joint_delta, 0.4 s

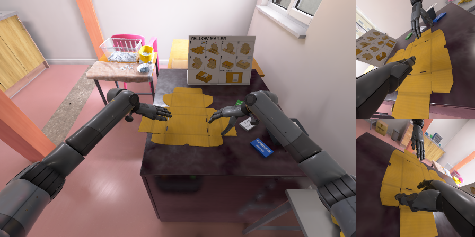R joints 32 41 -25 83 72 -68 -39, 633 -228 901, 0 0 -100, 51 86 0, 62, tips 70 43 113, 31 121 114, 6 121 123, -18 108 119. L joints 39 33 -32 80 66 -65 -32, 650 130 900, 0 0 -100, -49 87 0, 28, tips 58 -103 74, 33 -143 96, 6 -153 102, -22 -145 97. Torso joints 721. Base. Head 0 46. Camera 131 0 1477, 70 0 -72, 0 -100 0

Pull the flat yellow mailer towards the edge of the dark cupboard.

R500500500500500500500468t491558462i502521483m500531479r496534480 L500500500500500500500501t500500500i500501501r500500500 B500500500
